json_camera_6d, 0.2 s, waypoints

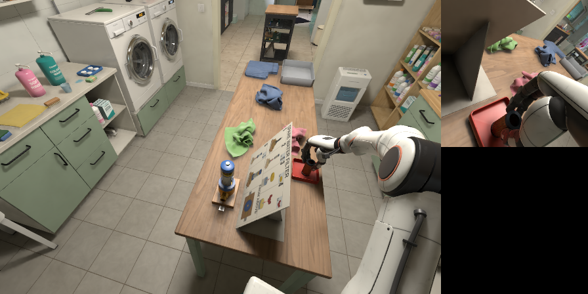R 427 73 958, 0 70 72, -29 -68 67, 32, tips 22 36 177, 34 88 178, 8 90 179, -14 61 79, -31 59 72. Camera 817, 0 -70 -71
{"arm": {"position": [0.427, 0.073, 0.958], "rotation": [-0.956, 0.211, -0.202, -0.292, -0.683, 0.669], "gripper": 0.032, "thumb": [0.022, 0.036, 0.177], "index": [0.034, 0.088, 0.178], "middle": [0.008, 0.090, 0.179], "ring": [-0.014, 0.061, 0.079], "little": [-0.031, 0.059, 0.072]}}

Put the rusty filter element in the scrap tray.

{"arm": {"position": [0.427, 0.074, 0.959], "rotation": [-0.956, 0.211, -0.203, -0.293, -0.683, 0.669], "gripper": 0.035, "thumb": [0.022, 0.034, 0.177], "index": [0.034, 0.091, 0.178], "middle": [0.009, 0.092, 0.179], "ring": [-0.014, 0.062, 0.079], "little": [-0.030, 0.059, 0.072]}}
